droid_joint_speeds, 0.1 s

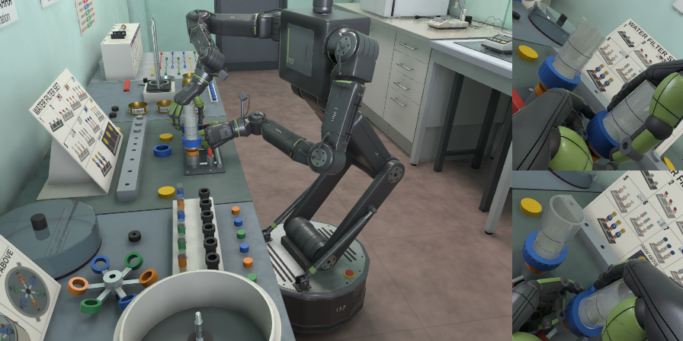R joints 92 37 -105 120 46 -70 85, 460 -84 889, 1 0 -100, 99 17 1, 67, tips 15 6 124, 21 88 126, 4 88 126, -12 88 121, -28 90 109. L joints 21 15 -71 107 -48 -63 157, 452 -79 859, 61 -76 -22, -78 -63 1, 38, tips 15 -10 124, 15 -84 126, 6 -43 74, -10 -41 66, -21 -40 59. Torso joints 391. Base. Camera 822 1194 1409, -38 -80 -47, -90 43 1

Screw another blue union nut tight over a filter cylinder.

[0.00, 0.00, 0.00, 0.00, 0.00, 0.00, 0.00, 0.30, 0.000, 0.000, 0.000, 0.000, 0.000, 0.000, 0.000, 0.000, 0.000, 0.000, 0.000, 0.000, 0.000, 0.000, 0.000, 0.00, 0.00, 0.00, 0.00, 0.00, 0.00, 0.00, 0.66, 0.001, -0.025, 0.000, 0.000, 0.000, 0.000, 0.000, 0.000, 0.000, 0.000, 0.000, 0.000, 0.000, 0.000, 0.000, 0.000, 0.000, 0.000, 0.00]
